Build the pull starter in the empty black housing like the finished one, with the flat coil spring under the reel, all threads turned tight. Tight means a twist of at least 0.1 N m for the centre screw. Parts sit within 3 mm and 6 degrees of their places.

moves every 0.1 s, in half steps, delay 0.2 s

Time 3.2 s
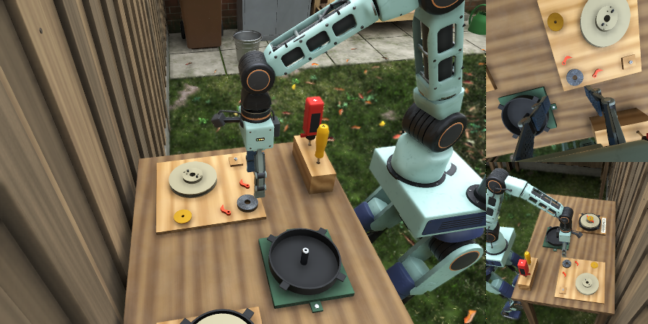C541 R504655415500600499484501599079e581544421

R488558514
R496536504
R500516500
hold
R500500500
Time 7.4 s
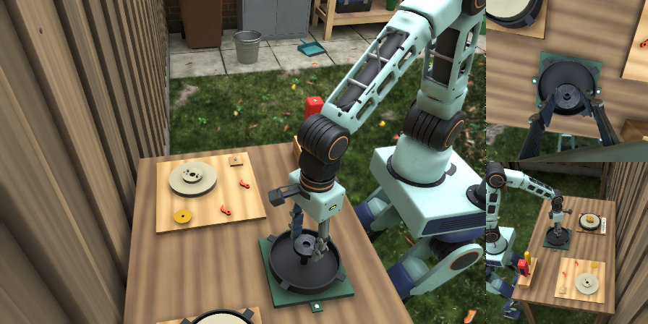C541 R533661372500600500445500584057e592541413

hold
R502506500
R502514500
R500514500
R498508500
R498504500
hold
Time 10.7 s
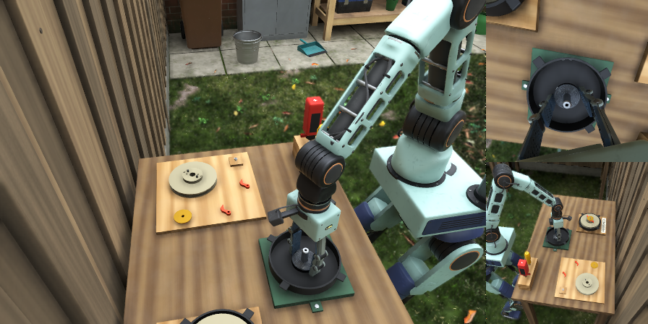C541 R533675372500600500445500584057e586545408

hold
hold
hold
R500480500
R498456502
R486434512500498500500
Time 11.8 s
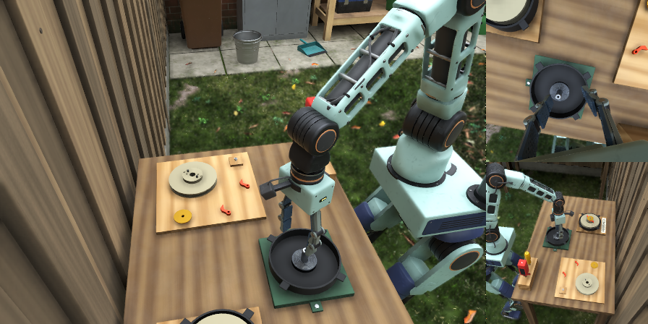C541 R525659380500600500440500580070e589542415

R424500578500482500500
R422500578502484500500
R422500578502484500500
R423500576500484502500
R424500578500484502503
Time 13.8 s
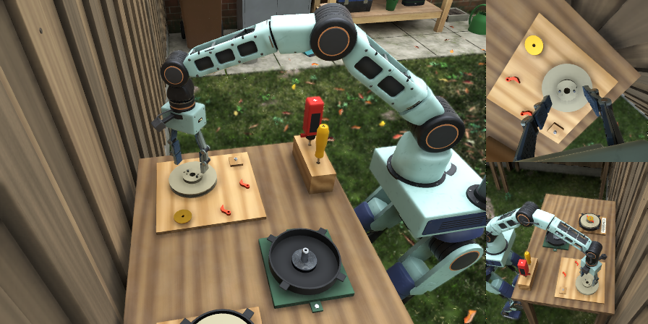C541 R462663444500600500411500545076e546570435

R500524500502498500500
R502532500
R502534500
R500528500
R498520500
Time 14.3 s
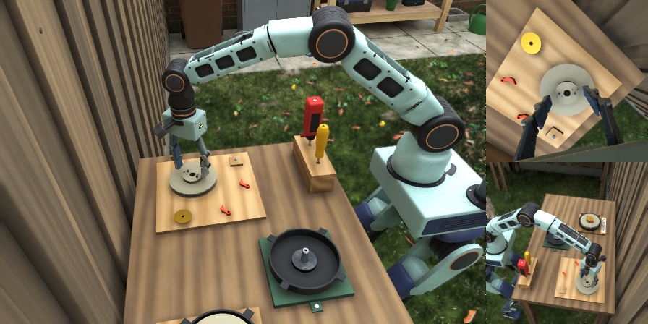C541 R462670444500600500410500544076e544571434

R500512500
hold
hold
R500500500500500500469
R500500500
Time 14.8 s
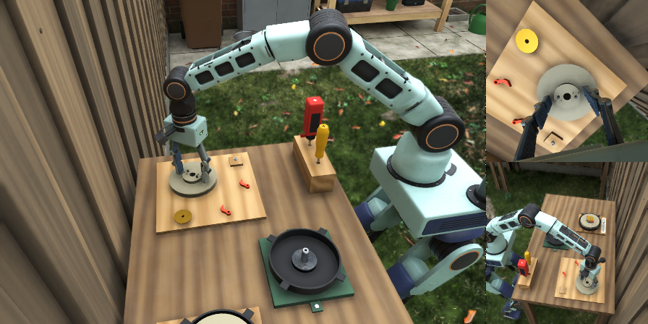C541 R462673444500600500410500544076e544572434

hold
hold
hold
hold
hold
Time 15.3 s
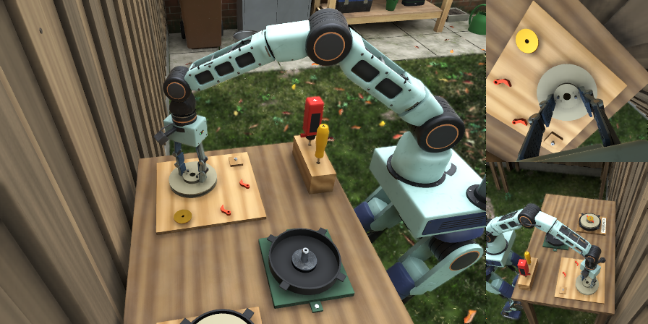C541 R462673444500600500410500544057e544572434

hold
R500482500
R500460500
R506432494500502500500e518476488
R514416486500504500500
R533430465500510500500
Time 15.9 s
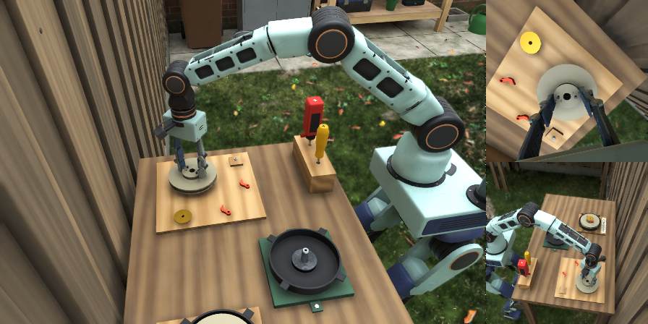C541 R462664444500600500411500545057e546569433

R555454445500516500500
R567476433500518500500
R569490429500518498500
R573498427500520498500
R571498431500520498500
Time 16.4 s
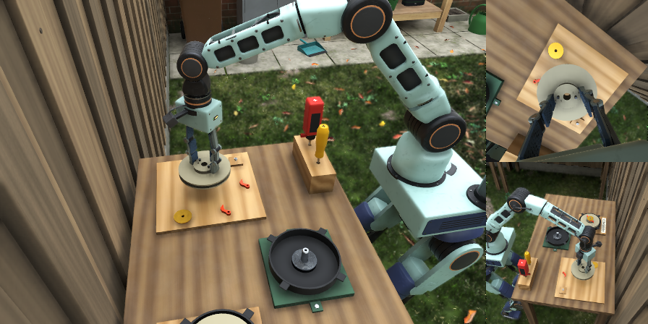C541 R477653429499600500418499557057e560555426

R571496431500520498500
R571498429500520498500
R573498427498520498500
R573496429498520498500
R571496429500520500500
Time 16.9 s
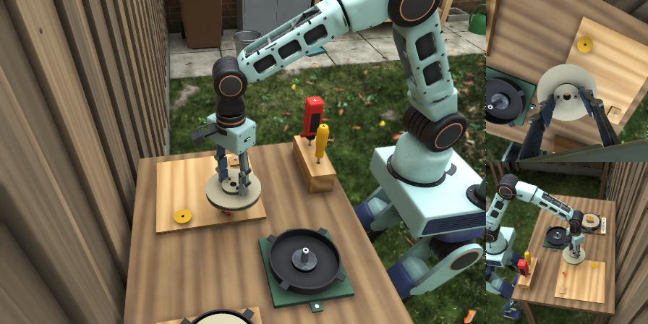C541 R496653409500600501431499572057e576546420

R571498427500520500500
R571498429498520498500
R573496429498520498500
R571496429500520498500
R571498429500518498500
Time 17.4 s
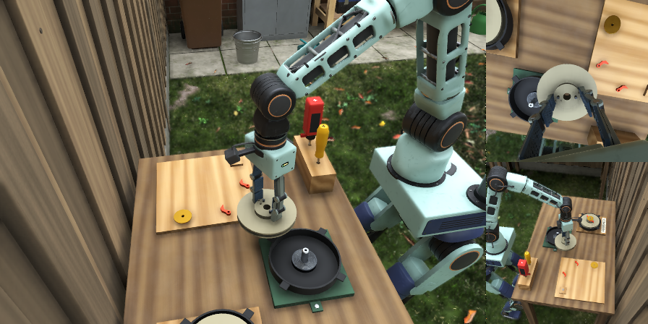C541 R516652389499600500446500584057e589541417

R565506435498518500500
R559512443498516500500
R539520463500510498500
R520524480500506498500
R506516492
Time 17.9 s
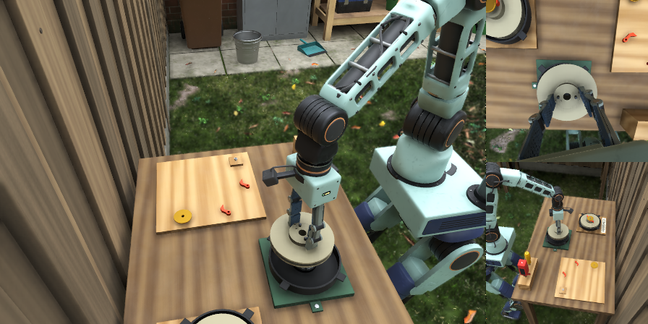C541 R532654372499600500459500591057e595540415

hold
hold
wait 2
R500506502
R500514502
R500514502
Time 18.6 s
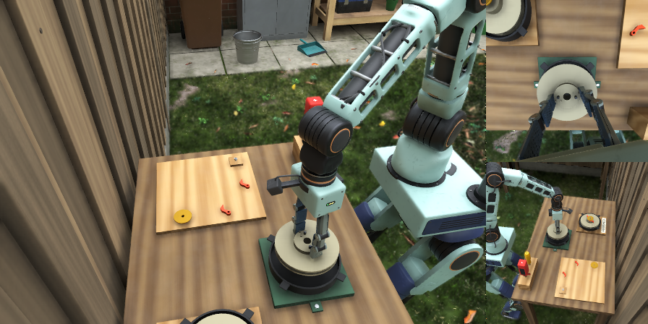C541 R533657371500600500460500592057e594540414

R500508500
R500504500
R498502500
R500500500
R502500498
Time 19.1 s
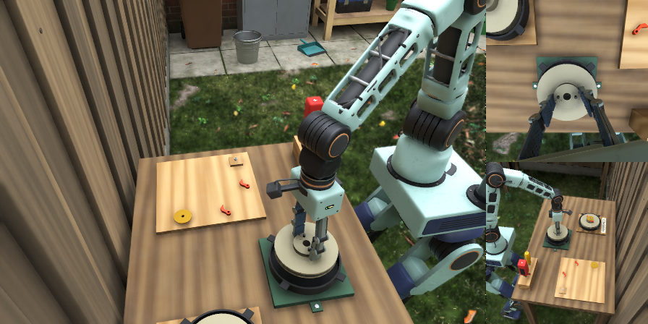C541 R532659372500600500460500592057e593541413

hold
R504502500
R502500502
R500500504
R498500502
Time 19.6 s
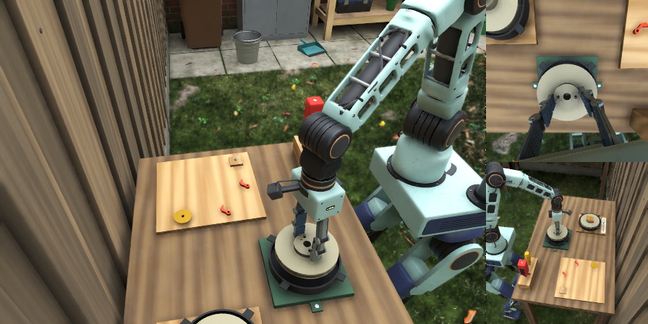C541 R533660372500600500460500592057e593541414

R496500500
R498500498
R500502500
hold
hold
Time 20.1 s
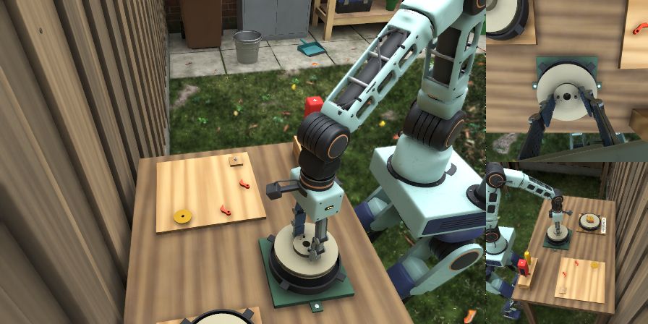C541 R533660372500600500460500592057e592541413

hold
R500510500
R502520500
R500528500
R500528498
R500524500
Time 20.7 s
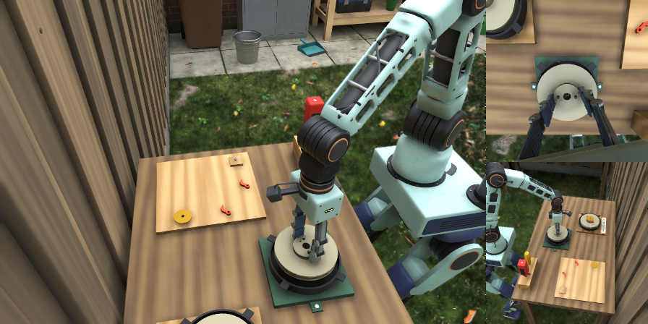C541 R533663372500600500460500592057e591542412

R500514500
hold
R500502500
R500500500
hold
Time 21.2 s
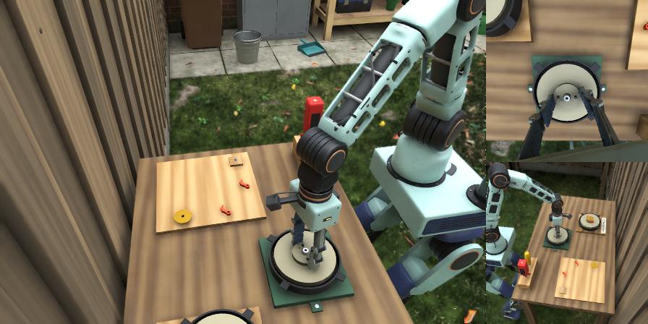C541 R533668372500600500460500592057e589543411

R500500500500500500513
hold
hold
hold
hold
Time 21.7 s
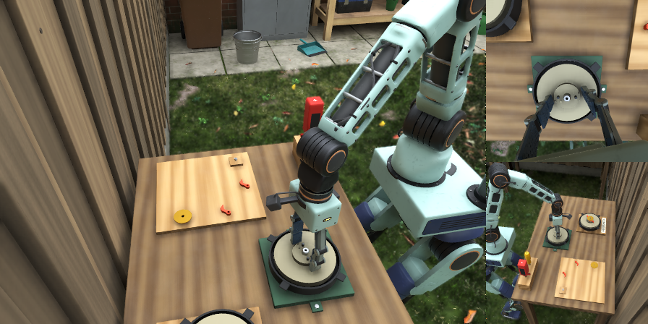C541 R533668372500600500460500592070e589543411

hold
R500480500
R496462504500498500500
R478460522500490500497
R453468541500480500494
R433482557500472500500
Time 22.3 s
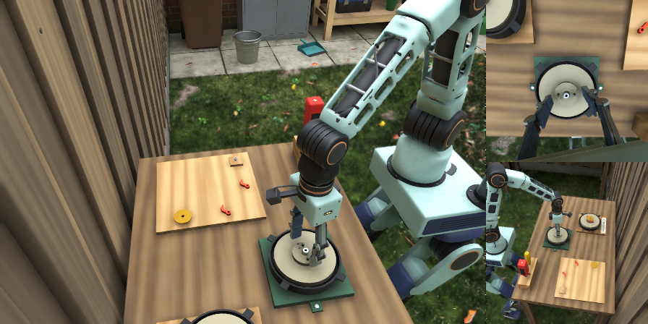C541 R531661374500600500457500590070e591541413

R427496565500468500496
R423502570500466500500
R421500570500466500496
R419500572500466500500
R421502570502466502496
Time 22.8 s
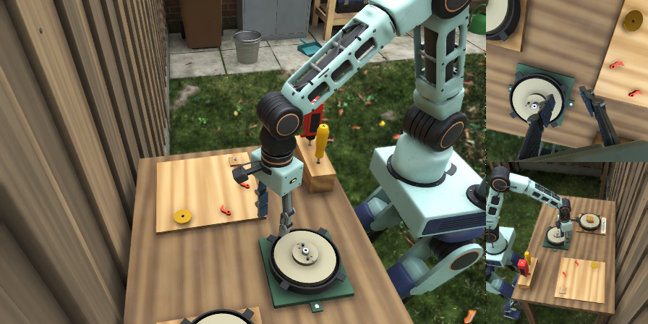C541 R509659393501600499430501572057e582544417

R421502570502466502500
R425506567500468502500e450526511
R435526559500472502500
R447544547500476502500
R469544527500486502500
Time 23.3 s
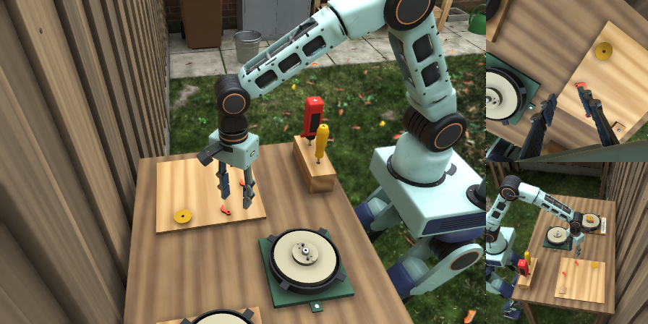C541 R491662410501600500413501550053e567551421

R488536510500496502497
R500518500
R502506498
hold
hold
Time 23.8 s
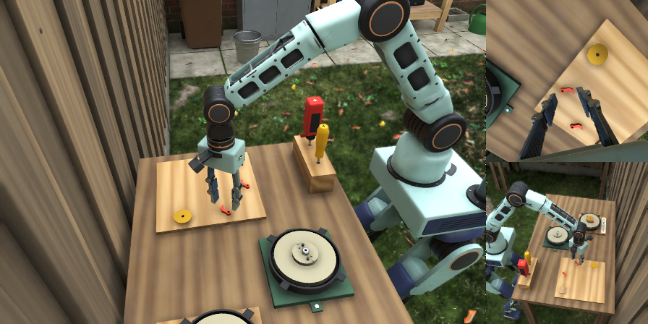C541 R486669414500600499410500544050e562555422

R500500500
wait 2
R500516500
R500530500
R500534500
R500526500
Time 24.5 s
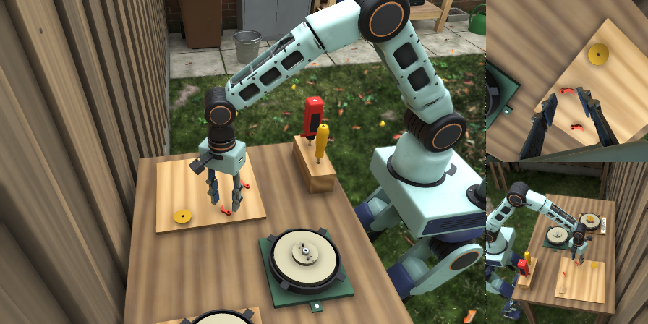C541 R487673414500600500411500545050e560556421

R500516500
hold
hold
R500500500500500500470
hold
hold
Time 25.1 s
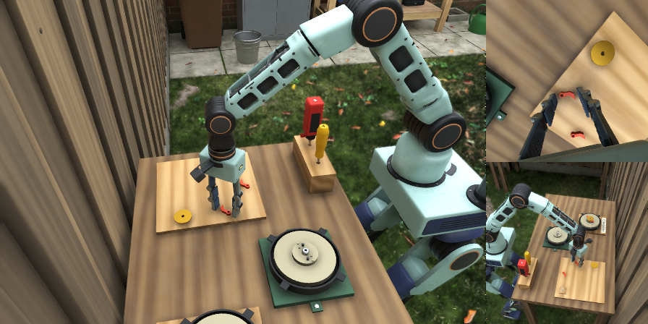C541 R486676414500600500411500545050e559557421

hold
hold
hold
hold
hold
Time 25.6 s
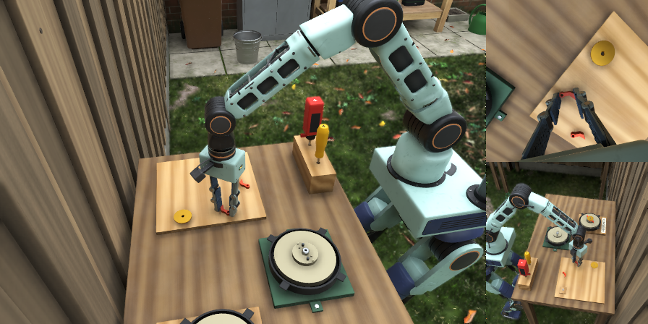C541 R486676414500600500411500545032e559557421

R500482500
R502460498
R506434494500496500500
R514420488502492500500
R537430469502484500500
R559454451500474498500
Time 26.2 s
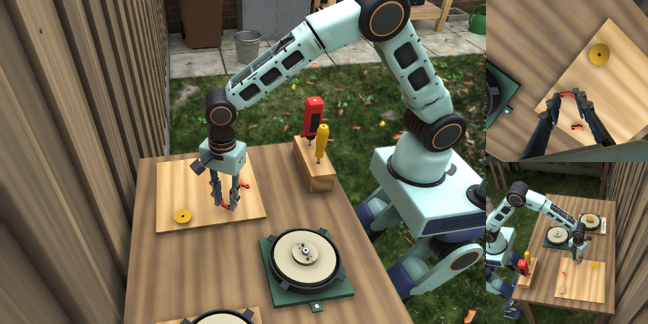C541 R487666413500600500410500543032e565552422

R573476439500468498500
R577490436500466498500
R577498434500466498500
R575498435498466498500
R577496434498466498500
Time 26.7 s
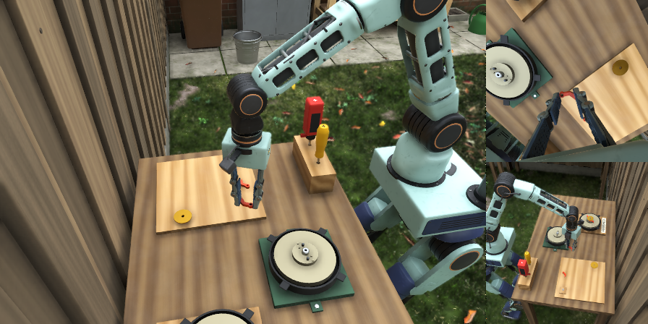C541 R505657398500600500402500517032e580544420

R577498436500468500500
R573504441500468500500
R563512449500472498500
R539520465498482498500
R520524482498490498500
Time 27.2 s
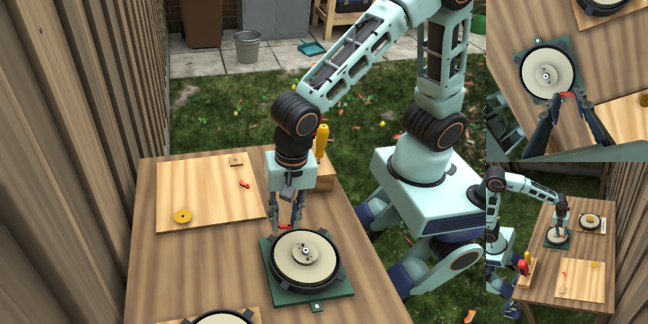C541 R525657381499600500401499486032e590541419

R508516494
R502504500500500500500
hold
hold
hold
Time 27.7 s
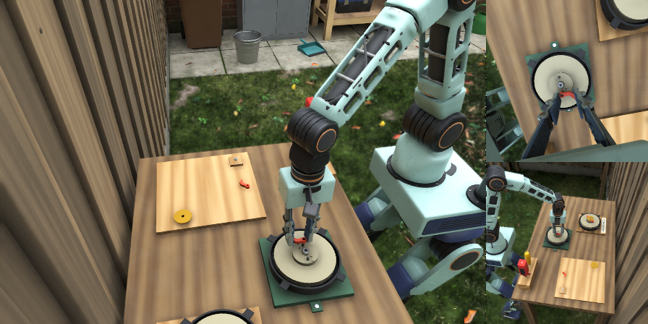C541 R529661377500600500402500480032e589541418

R500508500
R500514500500498500500
R500516500
R498512500
R500510500
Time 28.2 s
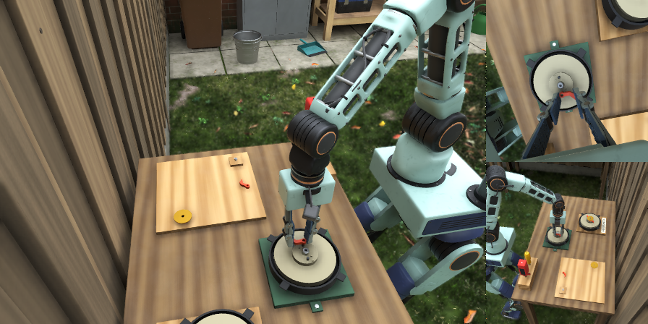C541 R529663377500600500402500479032e588542418

R500508500
R500506500
hold
hold
hold
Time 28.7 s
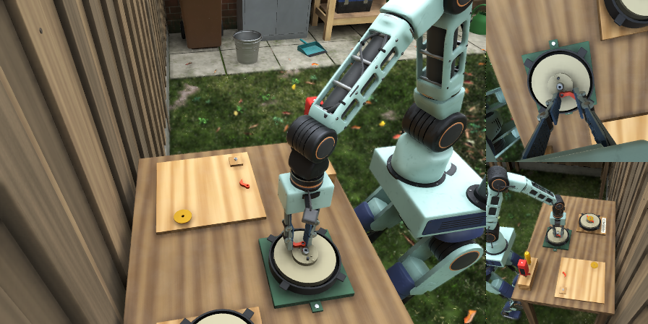C541 R529665377500600500402500479032e587542417

R500500500500500500513
hold
hold
hold
hold
hold
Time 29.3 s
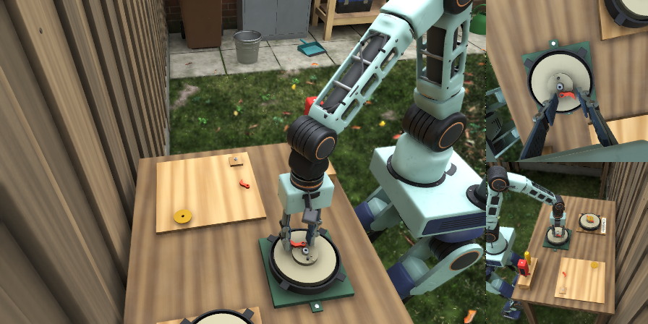C541 R529665377500600500402500479045e587542417

R500478500
R496462508500502500500
R481468540500512500500
R461488577500522500500
R454498593500528500500
R452500597500530500503
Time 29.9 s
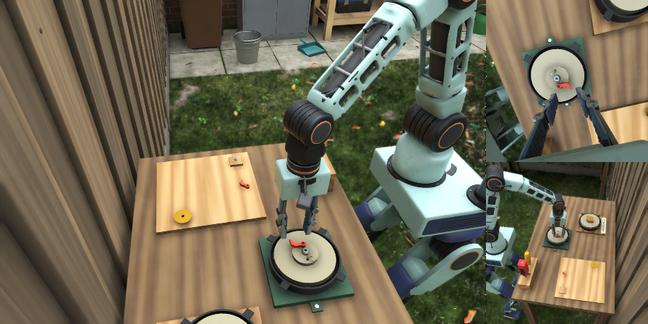C541 R525659386500600500401500487045e589541421

R452500595500530500500
R452502599502530500500
R452502597502530500500
R452500597502530500500
R452500599502530500500
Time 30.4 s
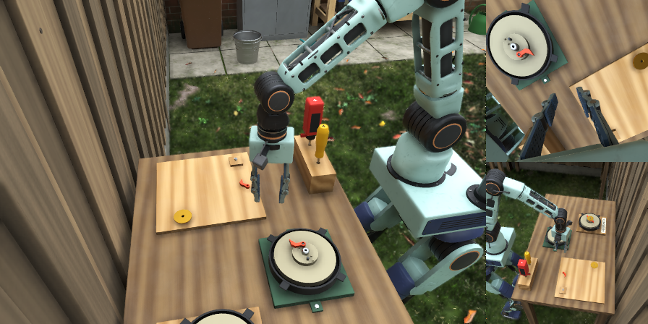C541 R512659413500600499401500516048e584542426

R454506595502528502500
R460524581500524502503
R467542567500522502503
R479546540502512500500e462520501
R492538516502504500500e476514494
